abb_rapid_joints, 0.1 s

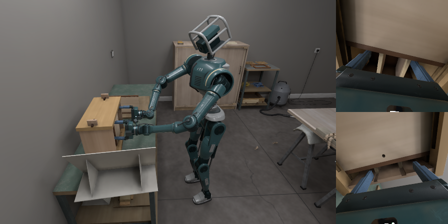R joints 69 -3 -118 53 -16 -74 36, 677 -15 161, 99 -13 5, -5 0 100, 110. L joints 46 23 -64 58 -75 -29 41, 727 176 158, 99 -14 5, 5 -1 -100, 110. Torso joints 503. Base. Camera 613 1202 840, -20 -85 -49, -97 23 0
T_ROB_R: MoveAbsJ [69.1,-2.5,-118.1,53.2,-16.3,-74.4,36.2], vmax, fine, tool0;
T_ROB_R: g_MoveTo 109.9;
T_ROB_L: MoveAbsJ [46.4,23.3,-64.1,57.7,-75.0,-29.4,40.9], vmax, fine, tool0;
T_ROB_L: g_MoveTo 110.0;
Set_torso [503.0];
Set_base [0.0,0.0,0.0];

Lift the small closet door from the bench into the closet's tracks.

T_ROB_R: MoveAbsJ [69.4,-0.1,-118.3,62.5,-16.6,-81.4,34.8], vmax, fine, tool0;
T_ROB_L: MoveAbsJ [46.1,22.1,-63.9,57.8,-74.0,-30.0,39.0], vmax, fine, tool0;
Set_base [0.2,-0.2,0.0];
